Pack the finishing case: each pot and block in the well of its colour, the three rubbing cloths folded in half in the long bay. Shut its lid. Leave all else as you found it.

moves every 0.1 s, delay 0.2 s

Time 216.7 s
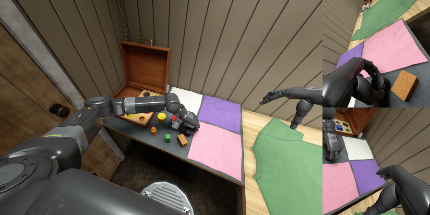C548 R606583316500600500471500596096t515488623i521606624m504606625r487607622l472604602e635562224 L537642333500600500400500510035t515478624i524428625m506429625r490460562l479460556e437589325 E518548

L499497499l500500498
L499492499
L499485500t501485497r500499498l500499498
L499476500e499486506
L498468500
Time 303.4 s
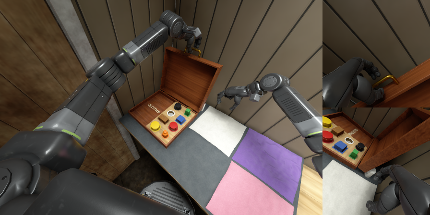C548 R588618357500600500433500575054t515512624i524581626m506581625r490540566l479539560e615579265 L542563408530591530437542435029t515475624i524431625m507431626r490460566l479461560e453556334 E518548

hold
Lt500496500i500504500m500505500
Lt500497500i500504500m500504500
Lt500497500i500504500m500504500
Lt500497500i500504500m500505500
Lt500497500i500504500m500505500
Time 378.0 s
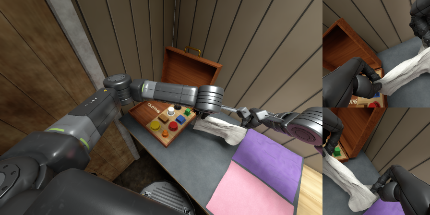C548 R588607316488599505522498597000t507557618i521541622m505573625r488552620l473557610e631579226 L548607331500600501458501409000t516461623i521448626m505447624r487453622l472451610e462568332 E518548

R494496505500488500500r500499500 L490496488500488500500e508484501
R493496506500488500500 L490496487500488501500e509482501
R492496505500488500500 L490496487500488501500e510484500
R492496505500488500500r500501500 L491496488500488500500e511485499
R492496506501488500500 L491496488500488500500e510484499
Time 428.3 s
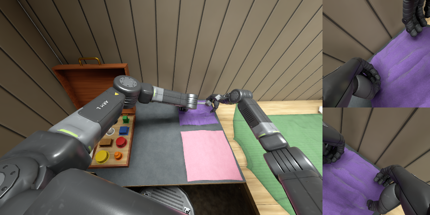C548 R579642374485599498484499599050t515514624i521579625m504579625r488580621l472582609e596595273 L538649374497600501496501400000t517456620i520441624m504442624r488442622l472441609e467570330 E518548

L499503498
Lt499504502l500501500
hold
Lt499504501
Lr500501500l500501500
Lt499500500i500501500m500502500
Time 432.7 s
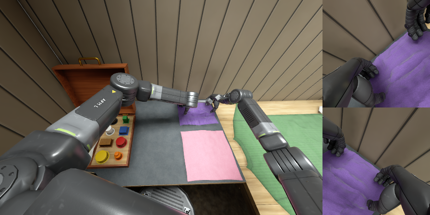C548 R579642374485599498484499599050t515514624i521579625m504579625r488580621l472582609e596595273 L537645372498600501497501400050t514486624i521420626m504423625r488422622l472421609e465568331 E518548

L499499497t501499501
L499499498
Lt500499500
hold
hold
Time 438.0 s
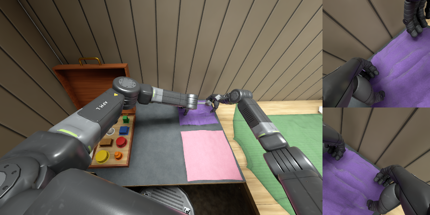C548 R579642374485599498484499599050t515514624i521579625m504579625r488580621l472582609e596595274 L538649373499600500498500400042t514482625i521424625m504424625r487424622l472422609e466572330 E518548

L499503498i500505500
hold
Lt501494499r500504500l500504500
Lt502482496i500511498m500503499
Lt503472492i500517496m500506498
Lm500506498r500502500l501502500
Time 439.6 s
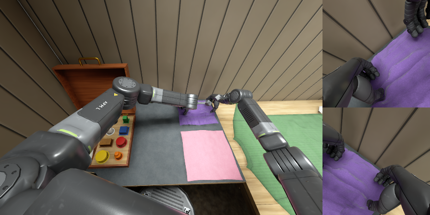C548 R579643374485599498484499599050t515514624i521579625m504579625r488580621l472582609e596595274 L538649373499600501499501400031t515475624i521429626m504430626r487429622l473428609e466572330 E518548

hold
L499497499t500502500i500498500m501500500
L499493499t500505500i500495500m500496500r500496500l500496500
L500489499t500509500i500491500m500492500r500491500l500491500
L500488497500501500500t500511500i500489500m500488500r500488500l500488500
L500492496t500514500i500487500m500485500r500486500l500485499
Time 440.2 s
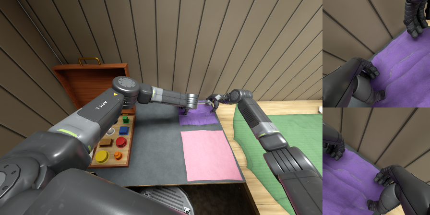C548 R579643374485599498484499599050t515514624i521579625m504579625r488580621l472582609e596595273 L538648373499600501499501400039t515481625i521426626m504427626r487428622l473427609e465571330 E518548

Lt500515500i500485500m500484500r500484500l500485497
Lt500516500i500484500m500483500r500482499l500486495
Lt500514499i500487499m500486500l500489495
Lm500491499r500491499
Lr500495500
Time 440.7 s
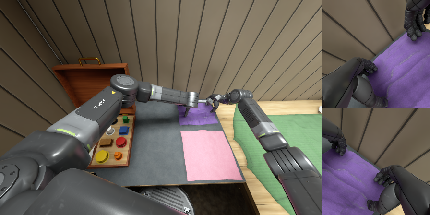C548 R579642374485599498484499599050t515514624i521579625m504579625r488580621l472582609e596595273 L538645372499600501498501400083t515502625i521403626m504404626r487405622l472404606e465569330 E518548

hold
hold
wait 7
L499501499t500496501m500501500r500502500l500501501
L499506499t501492502i499503501m500502500
L499509499t500497501i499500500m500501500
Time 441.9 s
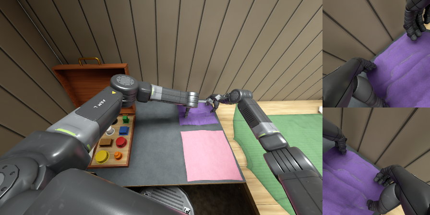C548 R579642374485599498484499599050t515514624i521579625m504579625r488580621l472582609e596595273 L538645372499600501498501400096t515510624i521397625m504395625r487395621l472397603e465569330 E518548

L499510499t500502499i500501500m500502500
L499507500t500503499
L499504500
L499503499t500501500
hold
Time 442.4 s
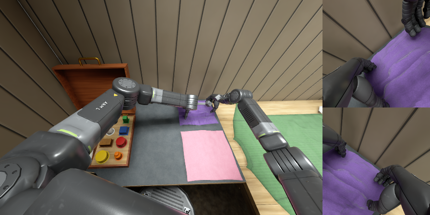C548 R579642374485599498484499599050t515514624i521579625m504579625r488580621l472582609e596595273 L538649372499600501498501400094t515508624i521399625m504398625r487397621l472400604e465572330 E518548

Lt501501500m500500501
hold
L499502498
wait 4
Lt502501500m500499500
hold
hold
Lt501496500i500506500m500505500r500505500l500504502
hold
Lt501495500r500505500l500504502
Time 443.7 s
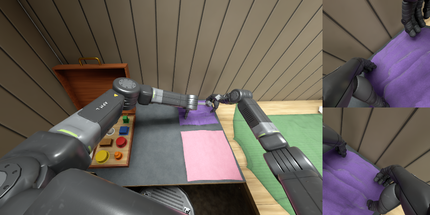C548 R579642374485599498484499599050t515514624i521579625m504579625r488580621l472582609e596595274 L538649372499600501498501400094t514508624i521398625m504399625r487397621l472400604e466572330 E518548

Lt500494500i500505500m500506500r500505500l500504502
Lt500493500i500506500r500506500l500504502
Lt500493500m501506500r500505500l500504502
Lt500492501i500506500m501506501r500506500l500505502
Lt501492501i500506500m500506501r500505500l500505501
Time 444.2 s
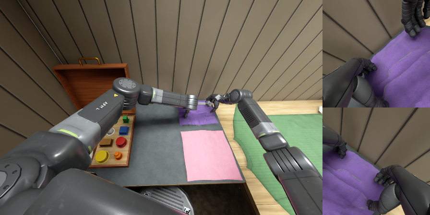C548 R579642374485599498484499599050t515514624i521579625m504579625r488580621l472582609e596595274 L538649372499600501498501400085t515504624i521407625m503401625r487406621l472406608e466572330 E518548

Lt501492501i500506501m500506501r500505500l500505500
Li500506500r500505500l500504500
Lr500505500l500504500
Lm500505500r500505500l500505500
Li500506500r500505500l500505500
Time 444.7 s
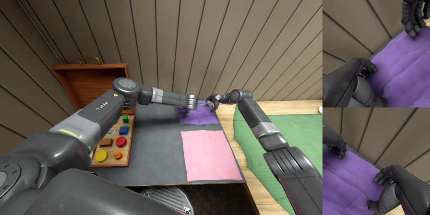C548 R579642374485599498484499599050t515514624i521579625m504579625r488580621l472582609e596595274 L538649372499600501498501400076t515500624i521412625m504404625r487414621l472415609e466572330 E518548

Li500505500r500505500l500504500
Lt500499500i500505500m500505500r500505500l500505500
Li500505500m500505500r500505500l500505500
Li500505500m500505500r500505500l500505500
Li500505500m500505500r500505500l500505500
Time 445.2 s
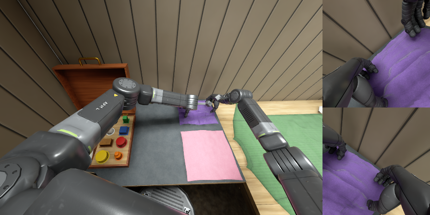C548 R579642374485599498484499599050t515514624i521579625m504579625r488580621l472582609e596595274 L538649372499600501498501400073t515499624i521417625m504406625r488422621l472422609e466572330 E518548

Lm500505500r500505500l500505500
Li500505500m500505500r500505500l500505500
Lm500505500r500505500l500505500
Li500501500m500505500r500505500l500505500
Lm500505500r500505500l500505500
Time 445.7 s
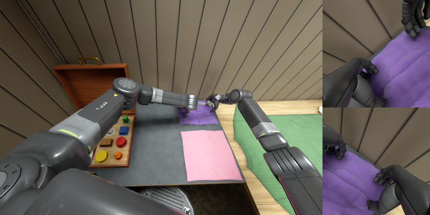C548 R579642374485599498484499599050t515514624i521579625m504579625r488580621l472582609e596595273 L538649372499600501498501400070t515500624i521418625m504411625r488430621l472430609e466572330 E518548

Lm500505500r500505500l500506500
Li500501500r500505500l501506500
Lm500505500r500505500l501506500
Lr500505500l500506500
Lt500497500m501500500r500502500l499503500
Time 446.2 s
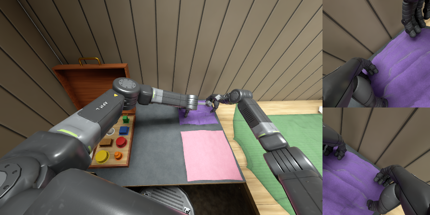C548 R579642374485599498484499599050t515514624i521579625m504579625r488580621l472582609e596595273 L538649372499600501498501400069t515500624i521418625m504414625r488438621l472439609e466572330 E518548

Lt501492501i500503500m500501500r500480500l500477500
Lt501488501i500505500m500503500r500480500
Lt501486501i500506500
hold
Li500506500m500504500l500499500
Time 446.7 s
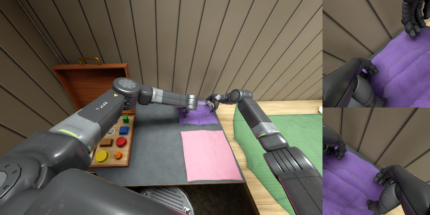C548 R579642374485599498484499599050t515514624i521579625m504579625r488580621l472582609e596595274 L538649372499600501498501400067t515498624i521418625m504414625r487426622l472426610e466572330 E518548

Lt501489500r500501500l500501500
L498502499m500504500
Lt501490499i500506499r500502500l500502500
Lt501490499i500506499m500504499r500503500l500502500
Lt501490499i500507499m500505499r500504500l500504500
Lt501490500i500505500m500506500r500504500l500504500
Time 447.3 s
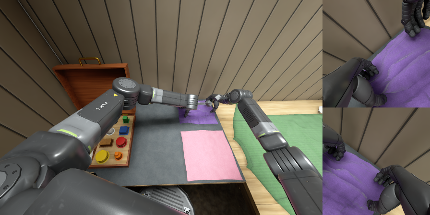C548 R579642374485599498484499599050t515514624i521579625m504579625r488580621l472582609e596595274 L538649372499600501498501400055t515491625i521422625m504418625r488423622l472421610e466572330 E518548

Lt501490499i500505500m500505500r500504500l500504500
Lt501489499i500505500m500504500r500504500l500504500
Lt501489499i500506500m500504500r500504500l500504500
Lt500491499i500506499m500504500r500504500l500504500
L498502499t500492499i500506499m500504500r500504500l500504500
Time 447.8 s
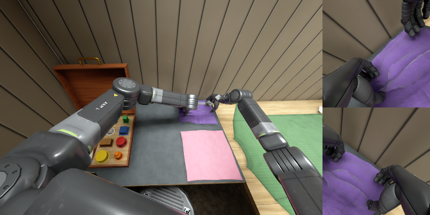C548 R579642374485599498484499599050t515514624i521579625m504579625r488580621l472582609e596595274 L538649372499600500498500400041t515483624i521429625m504425625r488429622l472427610e466572330 E518548

Lt500493499i499507499m500504500r500504500l501504500
Lm500503500r500503500l501503500
Lt500496500i500507499m500503500r500503500l500503500
L498503497t500496500i500507499m500503500r500503500l500503500
Li500508499m500503500r500503500l500503500
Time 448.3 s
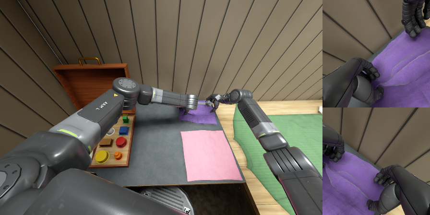C548 R579642374485599498484499599050t515514624i521579625m504579625r488580621l472582609e596595273 L538649372499600501498501400026t516474623i521433625m504431625r488436622l473434610e466572330 E518548

L498503498t500496499r500503500l500503500
Lt500495499i500505499m500503499r500503500l500503500
Li500504499r500503500
Lm500503500l500502500
Lt500495499i500503500
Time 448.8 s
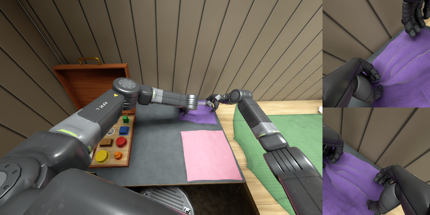C548 R579642374485599498484499599050t515514624i521579625m504579625r488580621l472582609e596595274 L538649372499600501498501400019t516471623i521440624m504435625r488440622l472438610e466572330 E518548

Lr500501500l500501500
Li500502500m500502500r500501500l500501500
Lt501494500i500502500r500502500l500502500
Li500502500m500502500
Lt501494499i500503500m500503500r500502500l500502500
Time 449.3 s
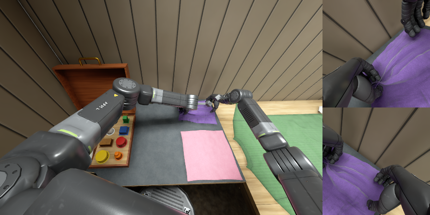C548 R579642374485599498484499599050t515514624i521579625m504579625r488580621l472582609e596595274 L538649372499600501498501400014t515470623i521443624m504438624r488442622l472440610e466572330 E518548

Lt501493498i500504499r500503500l500503500
Li500505499m500503500
Lt500494499r500502500
Lr500502500
Lt500494499i499504499m500502500l501501500
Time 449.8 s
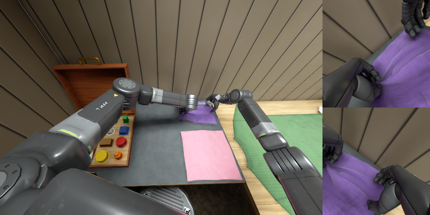C548 R579642374485599498484499599050t515514624i521579625m504579625r488580621l472582609e596595274 L538649372499600501498501400008t516467623i521445625m504442625r488446622l472444610e466572330 E518548

Lt500493499i499505499r500502500l501502500
hold
Lt501493498i500506498m500502499r500502500l500502500
Lt501491498i500506498m500503499r500502500l500502500
Li500506498
L498502499r500502499
Lm500503499l500501500
L498502499t501491497i499507498
Lr500501500
hold
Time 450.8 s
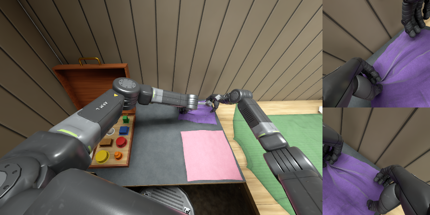C548 R579642374485599498484499599050t515514624i521579625m504579625r488580621l472582609e596595274 L538649372499600501498501400004t515465624i521447625m504445624r487450622l473449610e466572330 E518548

L498501498r500501500l500501500
hold
L498502498
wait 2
Lt501488496i500509497m501503499
Lt502481493i499512495m501505498
Lt502480493i499513495r500501500
hold
Lt502480492m500506498r500502500l500501500
L498502497i499514494
Li499515494
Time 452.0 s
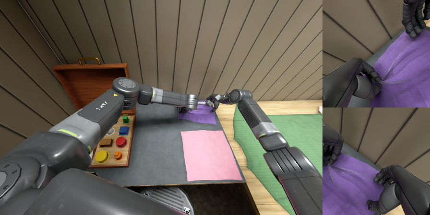C548 R579642374485599498484499599050t515514624i521579625m504579625r488580621l472582609e596595273 L538649372499600501498501400001t515463623i521447626m504446624r487451622l472450610e466572330 E518548

Lt502480492
hold
L500502497
Lm500506497
L500501497
L500499497
L500497497
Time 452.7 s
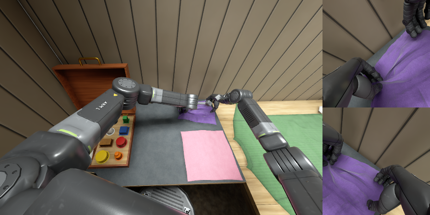C548 R579642374485599498484499599050t515514624i521579625m504579625r488580621l472582609e596595273 L538649373499600501498501400000t516462623i524448626m504447625r487452622l472451610e465572330 E518548

L499494497
L499491499
L499489500
L499490499
L499491499
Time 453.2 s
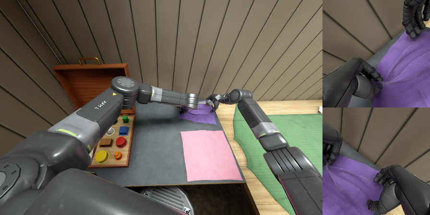C548 R578642374485599498484499599050t515514624i521579625m504579625r488580621l472582609e596595273 L538647372499600501498501400000t516462623i524449626m503447625r487453622l472451610e465571330 E518548

L499493499
L499495500
hold
hold
hold
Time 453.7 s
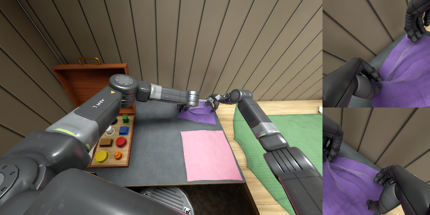C548 R579642374485599498484499599050t515514624i521579625m504579625r488580621l472582609e596595273 L538643372499600501498501400000t516462623i524449626m503447625r487453622l472451610e464569330 E518548

Lt501481493i496512495m501506498l500499500
Lt500491496i497504497m501499499r500493500l498493501
Lt499504500i499491500m501491500r499483502l499485500
Lt499510501i499485501m500488500r500484500l500481500
Lt500513502i498486500m500489501r501490499l501487499
Lt500508501i498492499m500495500r501495499l501494499
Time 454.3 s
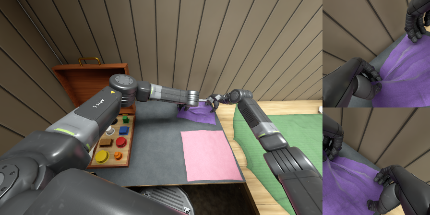C548 R579642374485599498484499599050t515514624i521579625m504579625r488580621l472582609e596595273 L538643372499600501498501400005t515463623i522444625m504441625r487441623l471440610e464569331 E518548

Li499498499
Lr500498500
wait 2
L499498499
L500497498t500503500i500497500m500496500r500496500l500496500
L500495498t500509500i500491500m500490500r500490500l500491500
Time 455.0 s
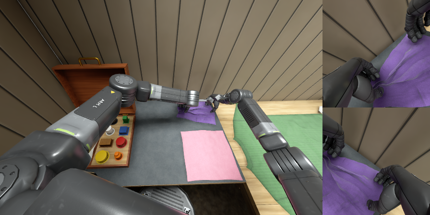C548 R579642374485599498484499599050t515514624i521579625m504579625r488580621l472582609e596595273 L538643372499600501498501400024t515473624i521433625m504434625r487433622l472431609e464569330 E518548

L500493497t500514500i500486500m500486500r500489500l501489500
L499493497t500517500i500483500m500484500r500487500l501484500
L499494497499500499500t500518500i500483500m500483500r500485500l500484498
L499495497498500499500t500518500i500485500m500483500r500482500l500485496
L499496497497500500500t500517499i500484500m500483500r500480500l500486494
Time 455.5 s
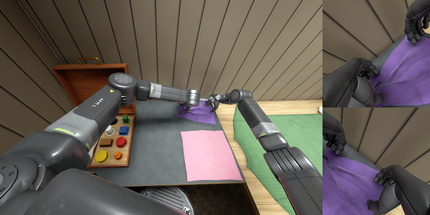C548 R579642374485599498484499599050t515514624i521579625m504579625r488580621l472582609e596595273 L538641371499600500498500400058t515489624i521416625m504417625r487419622l473414609e464568331 E518548

L499497496497500500500t500514498m500486500r500487500l500489495
L500498496497500500500t500508499r500492499
L499499497498500500500i500497499r500495499
L499499497498500500500
L499499497497500500500r500498500
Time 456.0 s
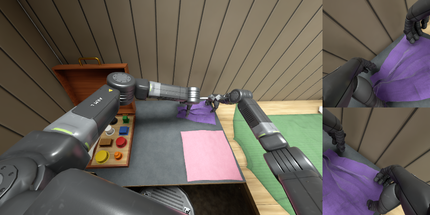C548 R579642374485599498484499599050t515514624i521579625m504579625r488580621l472582609e596595273 L538640369499600495498495400096t515512623i521397625m504394625r487396622l472396602e463568331 E518548

L499499497497500500500
L500499497498500500500
L500499497498500500500
hold
L499499499499500500500
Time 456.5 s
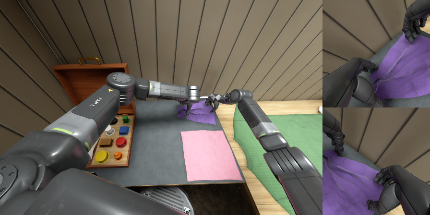C548 R579642374485599498484499599050t515514624i521579625m504579625r488580621l472582609e596595273 L538640368499600491498491400096t515512623i521396625m504394625r487393621l472396602e463568331 E518548

hold
hold
L498499498
L495504497
L492510496
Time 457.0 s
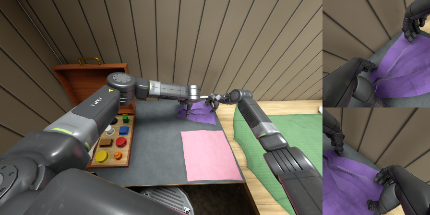C548 R579642374485599498484499599050t515514624i521579625m504579625r488580621l472582609e596595273 L538640368499599490498489401096t515512623i521396625m504394625r487393621l472396602e463568331 E518548

L493513497
L495513498
L496512498
L498509499
L499505500
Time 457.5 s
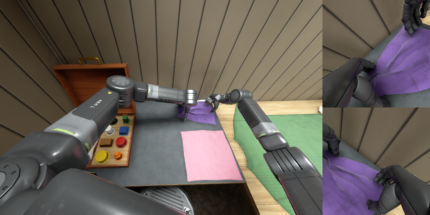C548 R579642374485599498484499599050t515514624i521579625m504579625r488580621l472582609e596595273 L536646366499599489498489401096t515512623i521396625m504394625r487393621l472396602e461571331 E518548

L500503499
hold
L499501498m500498500
hold
L499501499m501498501
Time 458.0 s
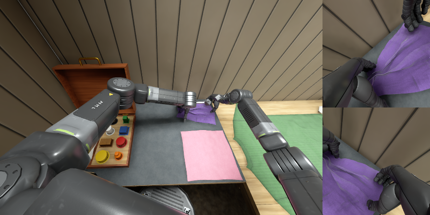C548 R579642374485599498484499599050t515514624i521579625m504579625r488580621l472582609e596595274 L536648367499600490498490400096t515512623i521396625m504394625r487393621l472396602e461572331 E518548

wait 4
Lm501497500
L499501500
L499501502
L499501504m501496499
L499501504
L499501504m501493499
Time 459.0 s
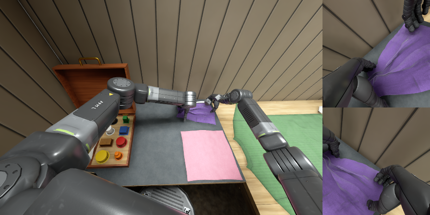C548 R579642374485599498484499599050t515514624i521579625m504579625r488580621l472582609e596595274 L536648368499600491498491400096t515512623i521396625m504397626r487393621l472396602e461572331 E518548

L499500504m500493499
L499500504
L499501504m500493499
L499500505
L498500505m499493499
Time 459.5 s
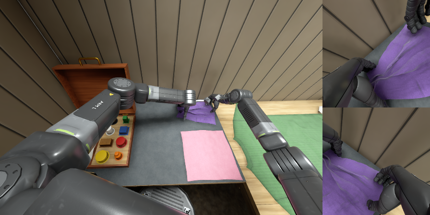C548 R579642374485599498484499599050t515514624i521579625m504579625r488580621l472582609e596595274 L536648370499600490498490401096t515512623i521396625m505394625r487393621l472396602e462572330 E518548

L499501504
L499500504
L498500505m500495499
L498500505
L499500504m500497499
